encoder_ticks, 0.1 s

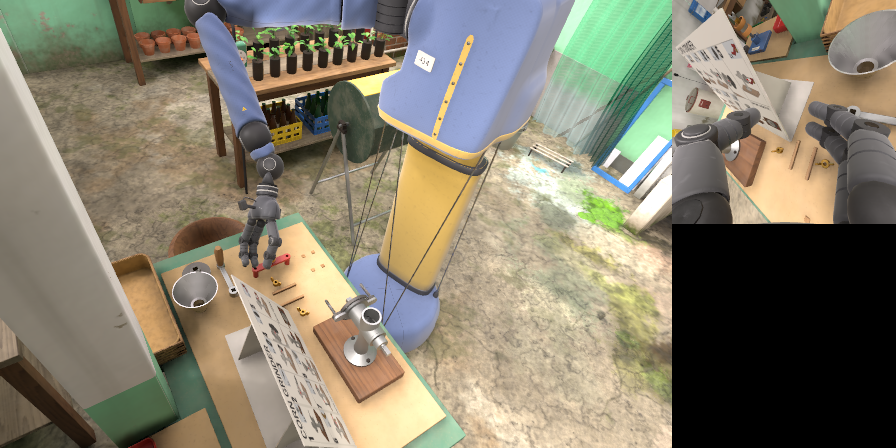R joints 87 49 -122 118 -4 -33 -128, 783 -97 1050, 64 47 -61, 1 -80 -60, 62, tips 0 -43 176, 15 41 178, -15 41 178. Torso joints 919. Base. Camera 1257 466 1964, -57 -39 -72, -64 76 9
3037,2604,657,3388,2007,1676,594,62,0,-43,176,15,41,178,-15,41,178,919,0,0,2048

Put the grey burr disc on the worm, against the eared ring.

3116,2595,643,3365,1811,1729,629,62,0,-44,176,15,41,178,-15,42,178,919,0,0,2048
